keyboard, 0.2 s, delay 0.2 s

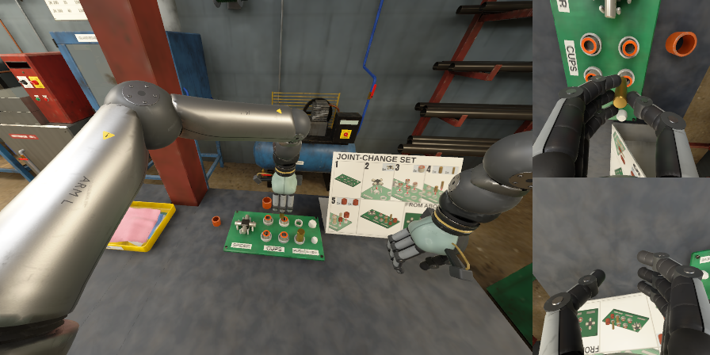R 356 429 220, 0 100 0, -97 0 23, 42, tips 0 -30 145, 23 29 147, 0 29 146, -23 29 147. L 56 455 433, 0 100 0, 11 0 99, 14, tips 0 16 145, 23 -9 146, 0 -16 148, -23 -10 146. Base. Head 6 37. Camera 561, 0 61 79, 100 0 0

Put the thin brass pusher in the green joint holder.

L> d22 f11 w1 x13 middle 0 -1 1
